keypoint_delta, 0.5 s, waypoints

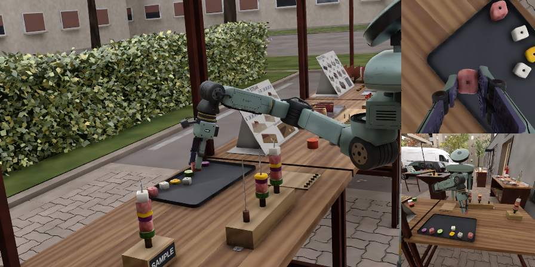R -55 493 1565, -29 96 -7, -25 0 97, 27. Base. Camera 1437, -2 24 97, 100 9 0

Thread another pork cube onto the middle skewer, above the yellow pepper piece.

R560426422508501507511501452 B500500500
